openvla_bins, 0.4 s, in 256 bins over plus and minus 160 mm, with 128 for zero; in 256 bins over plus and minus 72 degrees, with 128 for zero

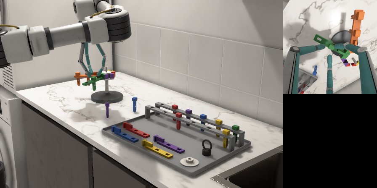R -210 -90 1712, 9 93 36, 58 -34 74, 32, tips 0 -22 200, 19 11 200, -19 11 200. Base. Camera 588, 0 -95 -31

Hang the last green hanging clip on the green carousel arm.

173 137 93 130 153 136 46 128 128 128 128 128 128 128 128 128 128 128 128
